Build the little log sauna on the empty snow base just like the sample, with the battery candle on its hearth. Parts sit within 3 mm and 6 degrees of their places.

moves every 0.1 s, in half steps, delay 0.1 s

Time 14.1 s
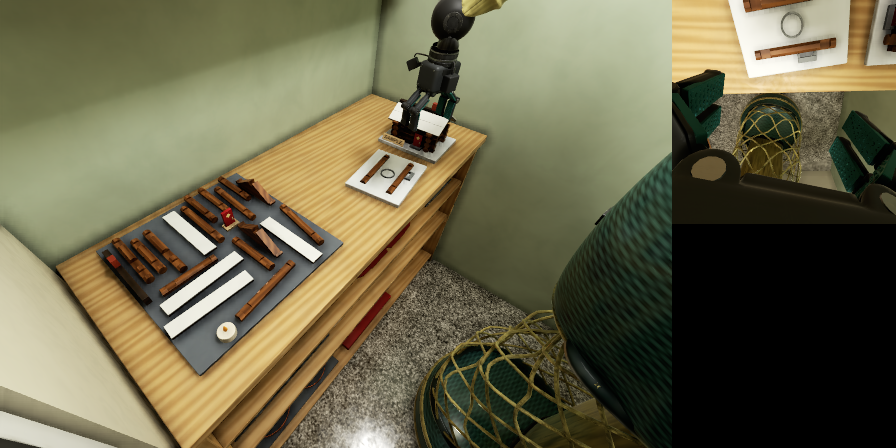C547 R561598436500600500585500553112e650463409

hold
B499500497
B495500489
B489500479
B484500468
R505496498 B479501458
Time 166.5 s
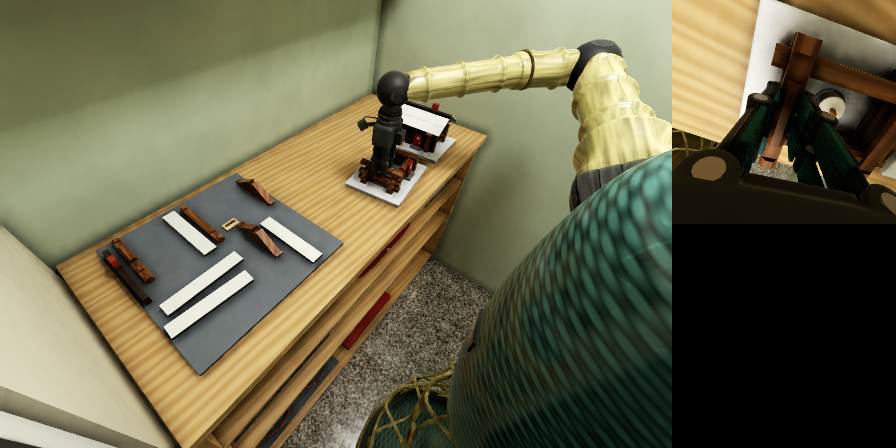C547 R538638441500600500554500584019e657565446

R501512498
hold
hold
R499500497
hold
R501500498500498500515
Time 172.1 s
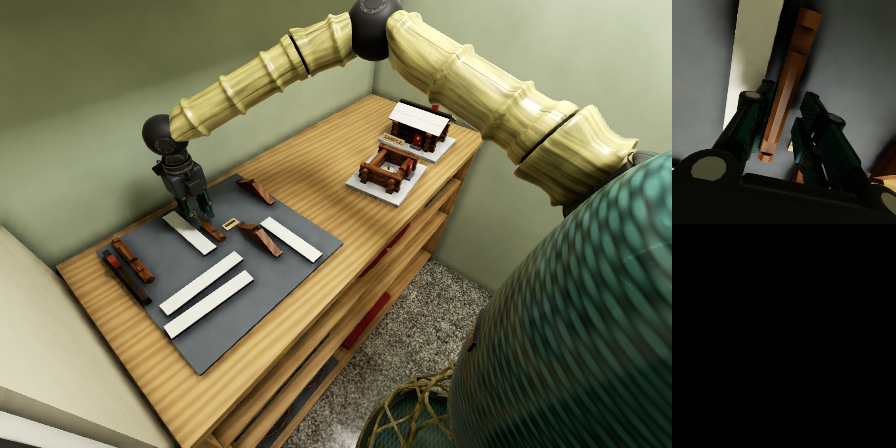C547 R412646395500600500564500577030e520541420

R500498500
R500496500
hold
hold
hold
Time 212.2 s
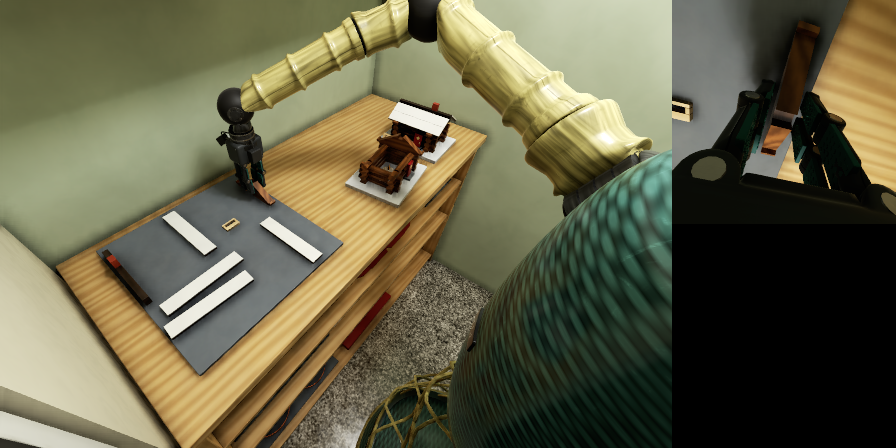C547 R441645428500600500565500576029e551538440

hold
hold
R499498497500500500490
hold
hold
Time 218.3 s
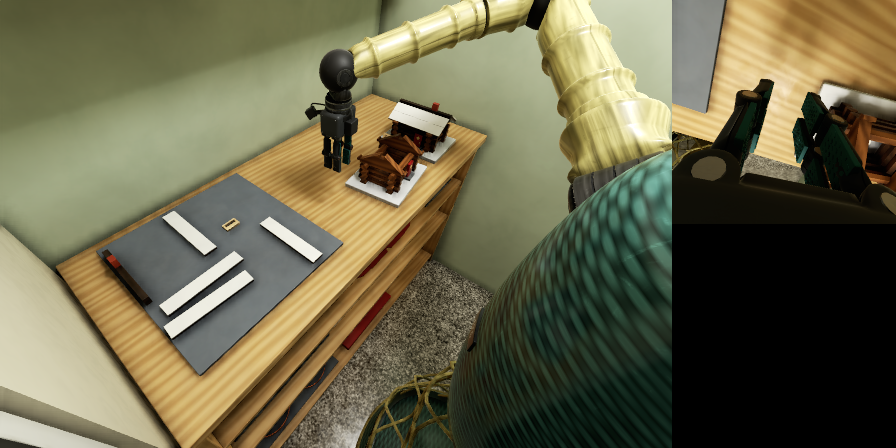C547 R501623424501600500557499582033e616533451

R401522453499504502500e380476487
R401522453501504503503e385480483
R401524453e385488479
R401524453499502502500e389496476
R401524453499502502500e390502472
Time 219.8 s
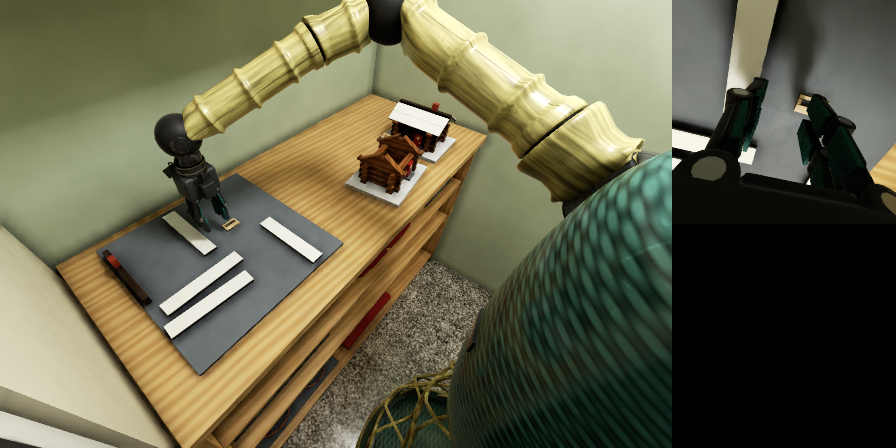C547 R419643385501600499563500577044e523537421

R445520476501502503505
R464518486
R480516494
R492508498501500503497
hold
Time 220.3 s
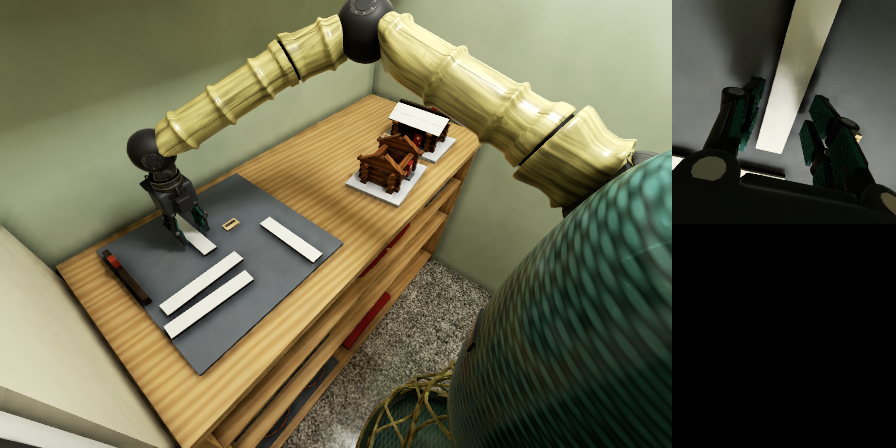C547 R410647381501600499564500577049e515541415

R500500500500500500500
R500500500
hold
hold
hold
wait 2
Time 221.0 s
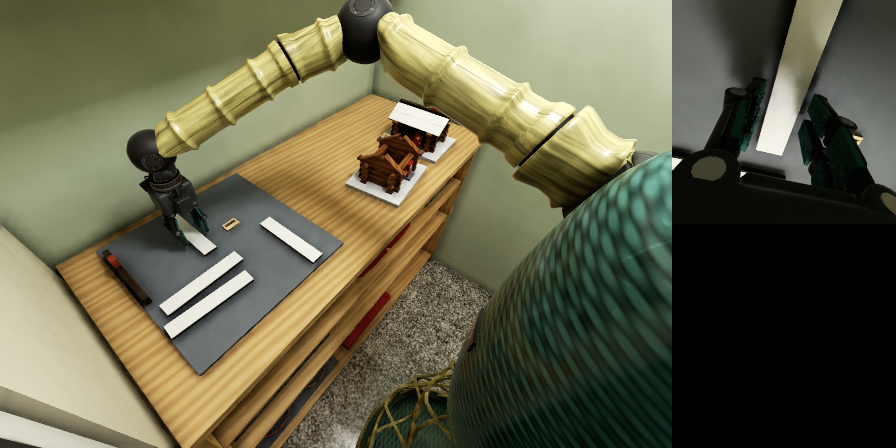C547 R410647381501600499564500577046e515541415

R500500500
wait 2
R502512501
R502522501
R502524501
R500518500e500516504
R501510498e501508503
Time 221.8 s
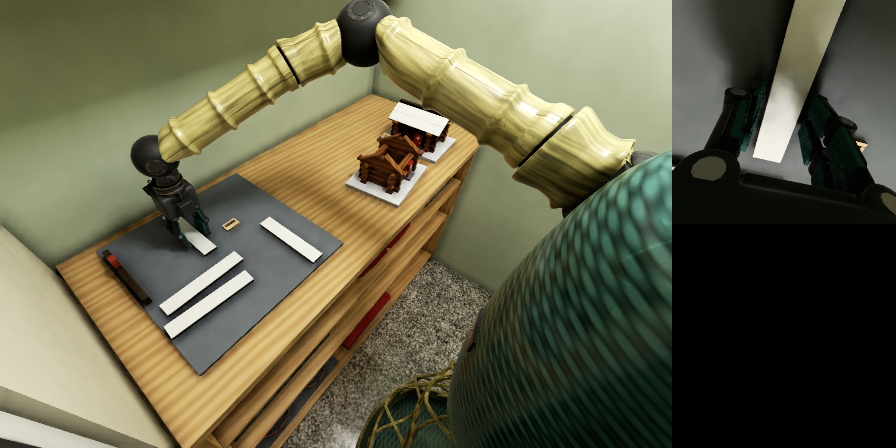C547 R410651382501600499564500577046e514543415

Re502500501
hold
R500500500500500500492
hold
hold
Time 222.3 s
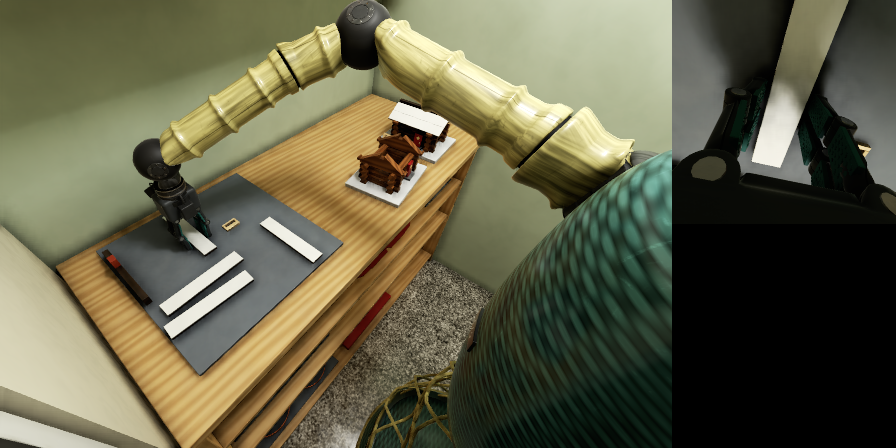C547 R410653382500600499564500577046e514544415

hold
hold
hold
hold
hold
R501500498500500500489
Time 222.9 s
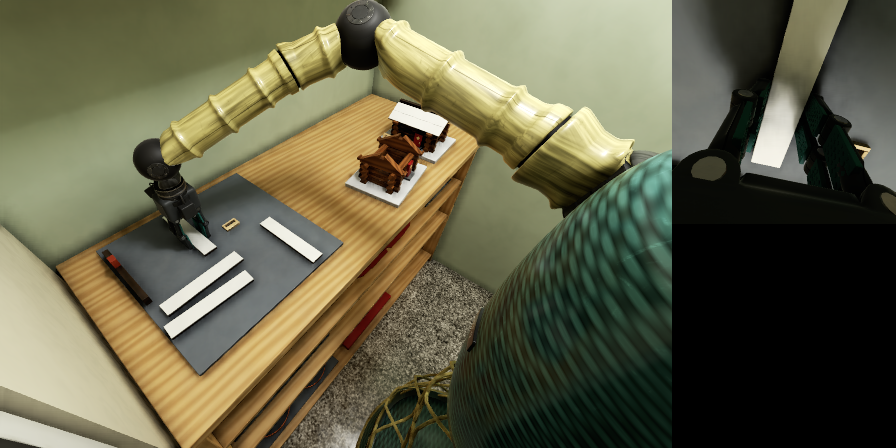C547 R410652382500600499564500577038e514544415

hold
R500500500
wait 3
R502486501
R509474505502504501500
R532468521504512497500e527470517
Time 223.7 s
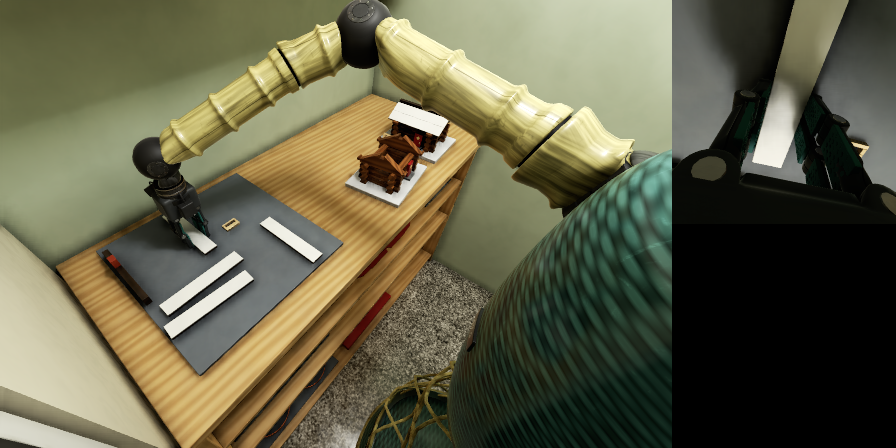C547 R410651382500600499564500577035e514544415

R558470537507520495500e542466528
R575474550508526493500
R585478558509530491500
R589480559507532490500e558460532
R591480559507532490500e559466533
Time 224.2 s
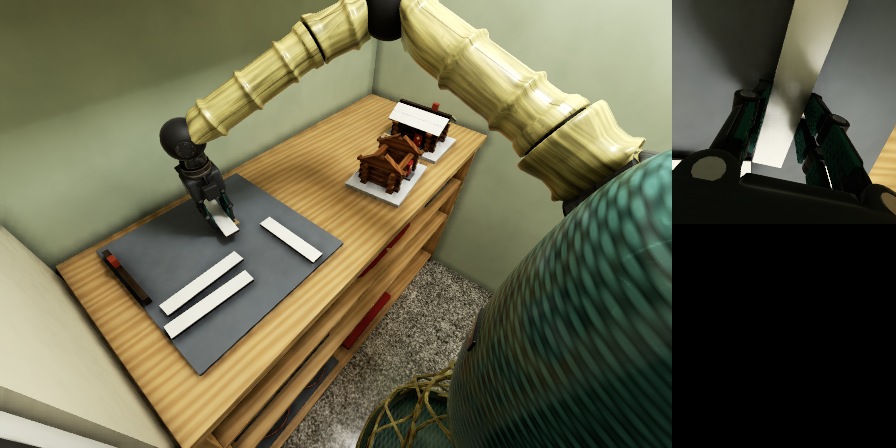C547 R428644394506600506579492561035e526533422

R592482561506532488500e560468531
R590482560506532488500e558472528
R590482560506532488500e559472526
R591482559507532486500e561474525
R590480560505534487500e561480525
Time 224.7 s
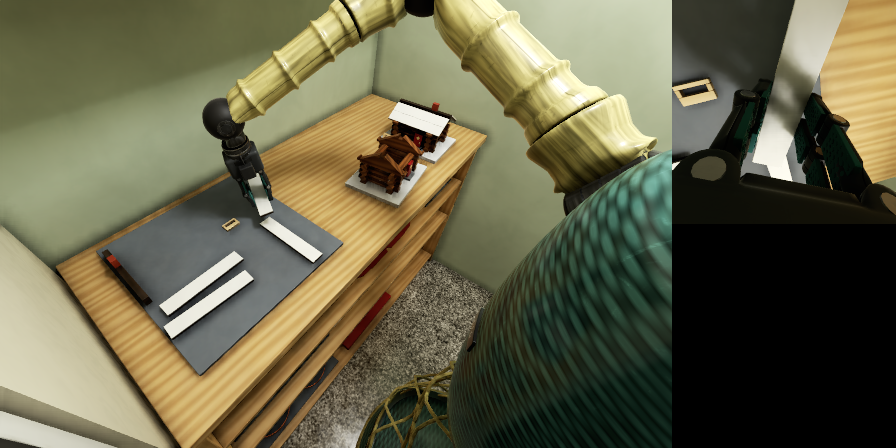C547 R455638412519598508593480531035e547523432

R590482560505532487500e564482524
R591480559503532486500e566486525
R591480559503532486500e567488523
R590480560503532486500e568490522
R591482559503532486500e568494522
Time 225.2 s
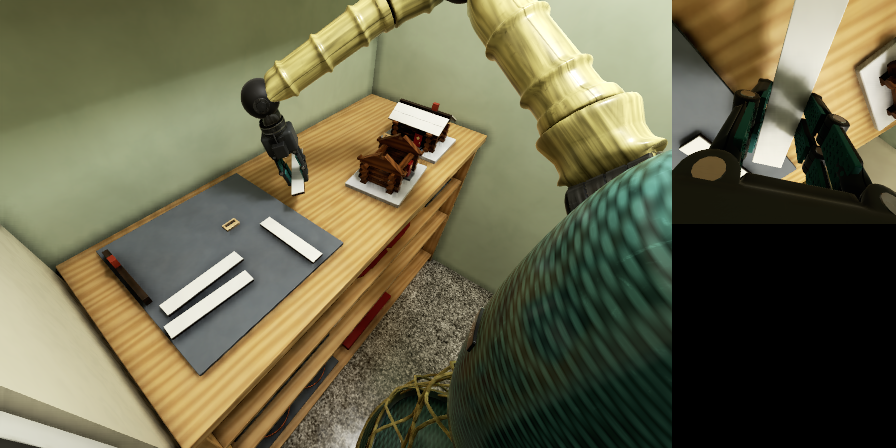C547 R477634426530595504595470505035e562519438

R591480559501532485500e569494520
R591482559501532485500e570498518
R589482559498532486500e571502519
R589480559498532486500e572504517
R589480558498532486500e571506514
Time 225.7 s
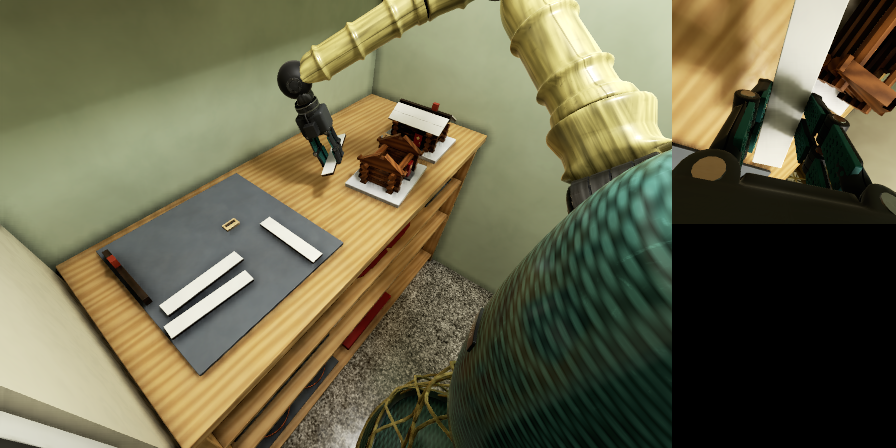C547 R504629444542590492587457474035e586519444

R586482556498530487500e570508512
R577484551498526487500e562508510
R569490545497524489500e552512509
R556496536498520490500e541512508
R543500527497514492500
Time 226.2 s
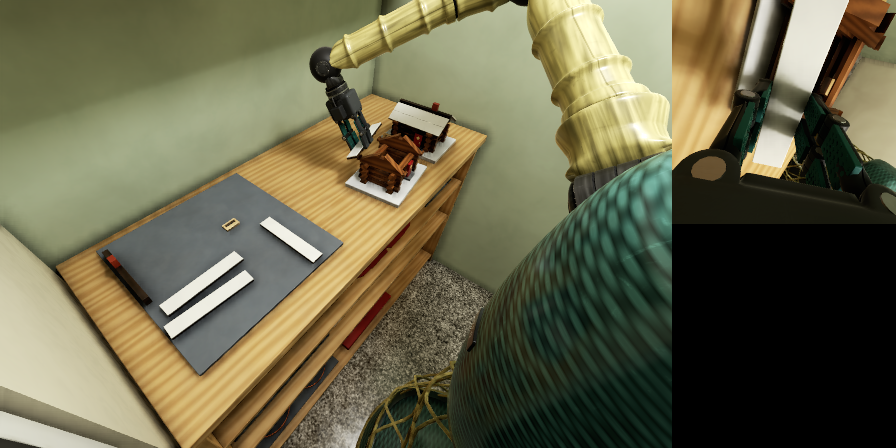C547 R523626456546586480575450457035e601521447

R526504516498508495500
R512510508499506497500
R505508503
hold
hold
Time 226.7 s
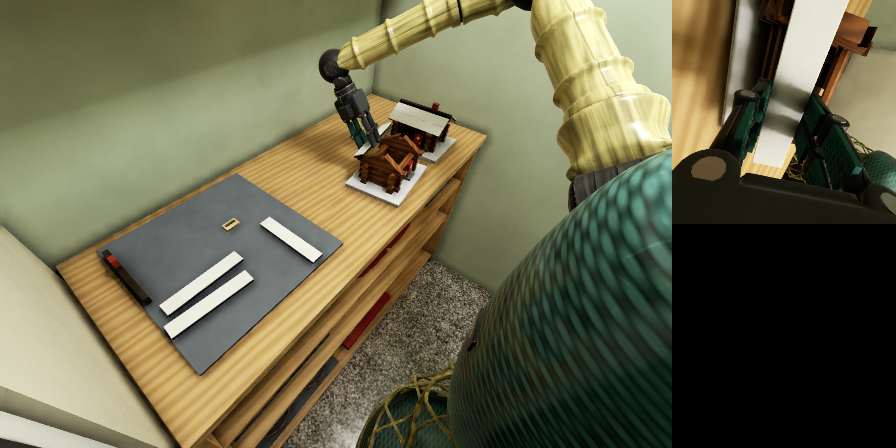C547 R528627459548584475571447453035e605523448

hold
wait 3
R499498497
hold
hold
R498498499
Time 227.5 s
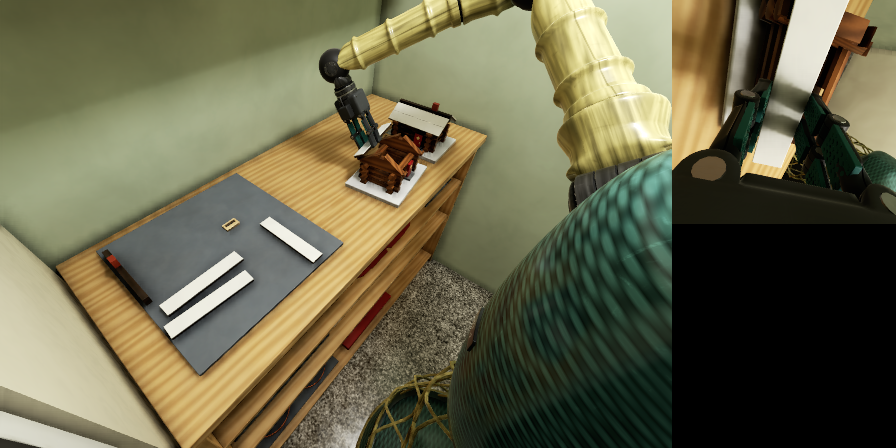C547 R528627459548584476571447453035e605523448

hold
R502502496
R507508495
R510512494500498500500
R508514493
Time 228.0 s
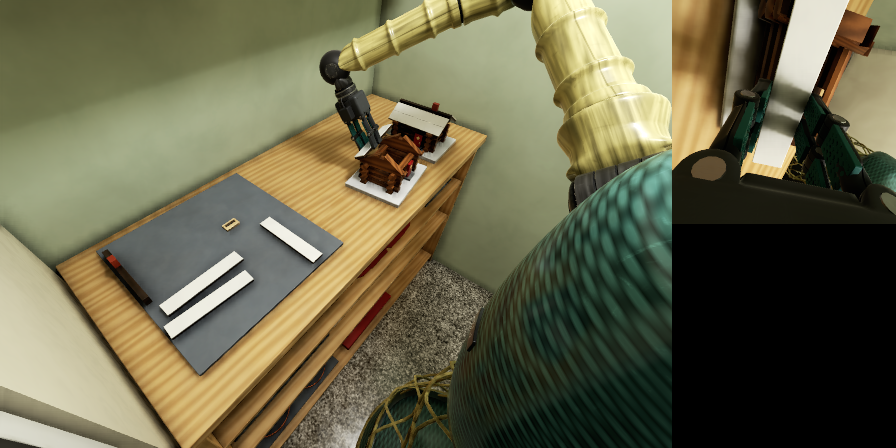C547 R529629459548584476571447453035e605524448

R504510493
R497506494
R496502495499502502500
R499502497495506506500
R503502499493506505500
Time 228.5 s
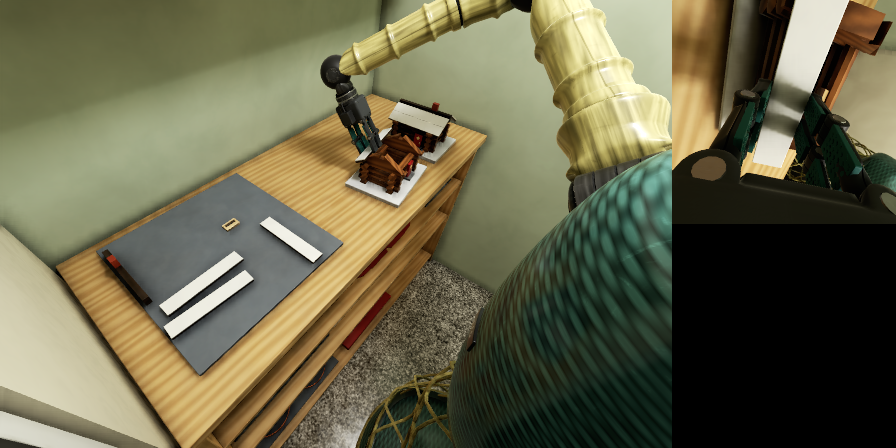C547 R529631458546585474571447454035e607525448

R504502500e513514505
Re507510504
R499500497500500500500
hold
hold
hold
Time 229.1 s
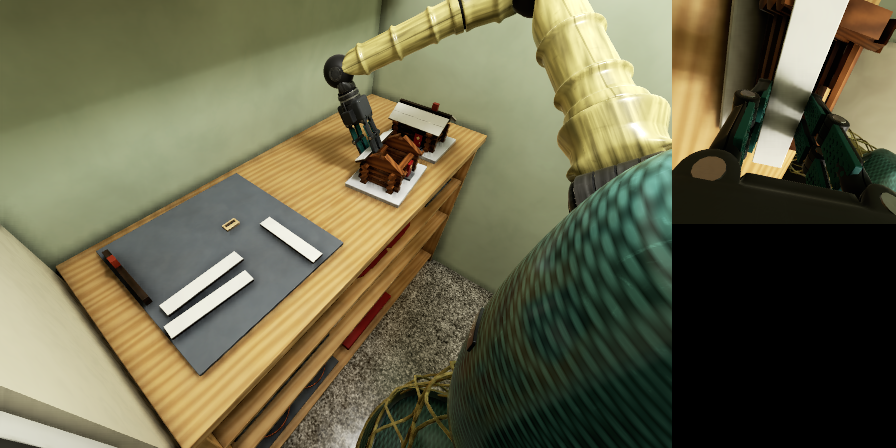C547 R530631458544585471571447454035e608527449

hold
R501500498500500500514
R501500498500500500505
hold
hold
hold
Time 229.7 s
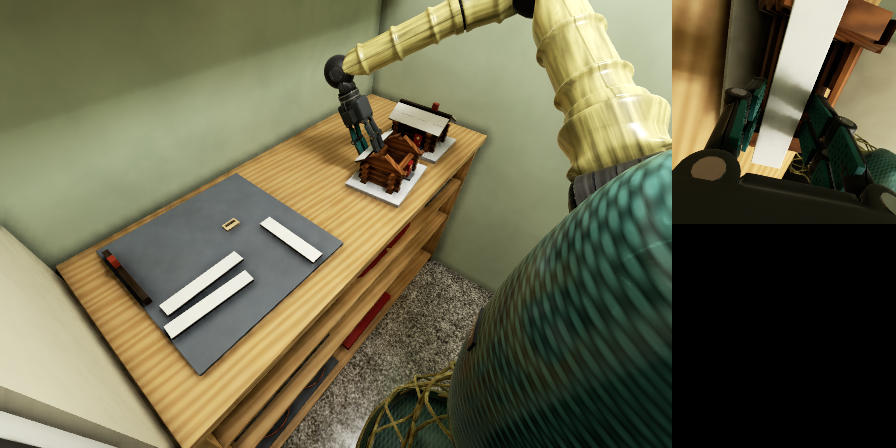C547 R530632458544585471571447454041e608527449

hold
R498496499
R495488502
R488476505
R488458505
R488448496500498500500
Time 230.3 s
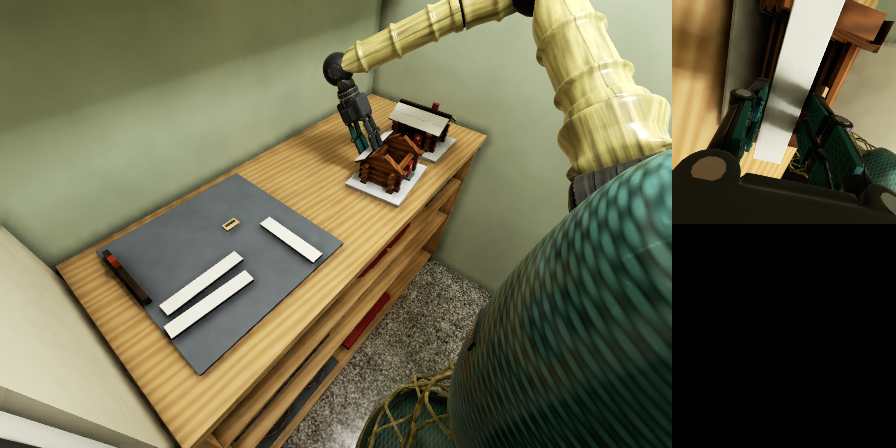C547 R529629459544585471571447454041e607526449

R481458476503488504500e502480492
R474478455505476507504e495484493
R465494441506470510500e484482492
R460504434505466512500e477482492
R458510429502466513500e474486493
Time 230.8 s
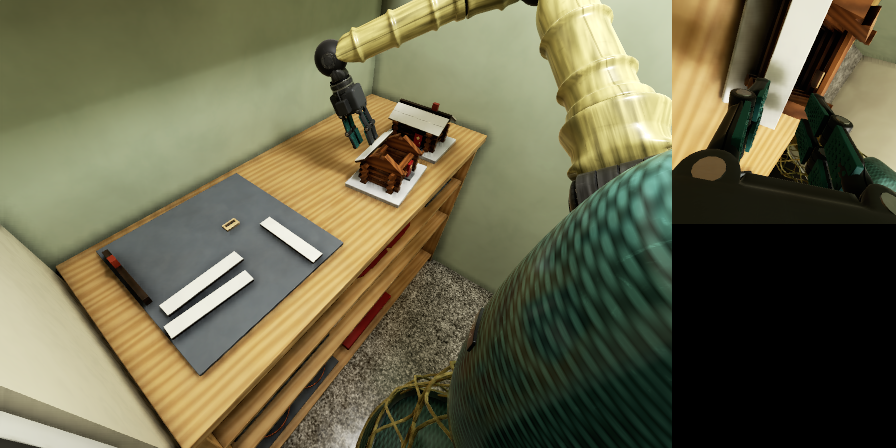C547 R522621451544588481580452464041e606520447

R458512429502466513505e471488494
R459512431502466514500e471488494
R457512430502466514497e470488493
R458514429502466514500e470492493
R460516430499464515500e470494493
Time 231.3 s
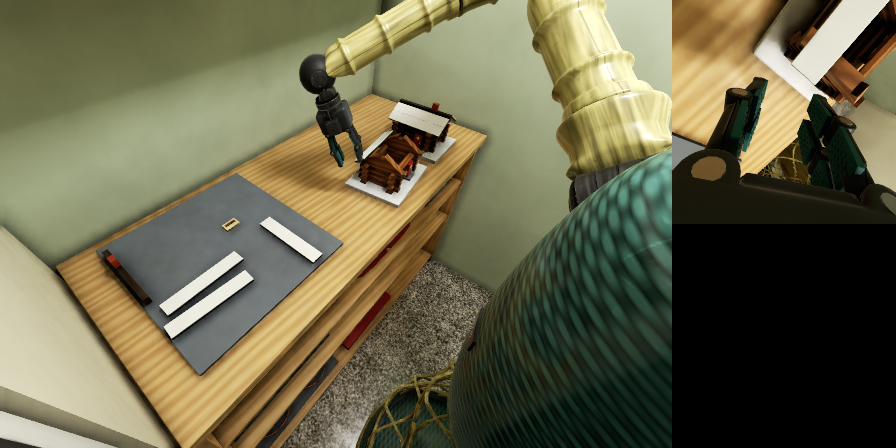C547 R510625430536593498593464494043e595516444

R459514431499464515500e467494494
R459514431497466514500e465494493
R458514429495466513500e464500495
R458514429495466513505e464502495
R458512429494466515500e463502494
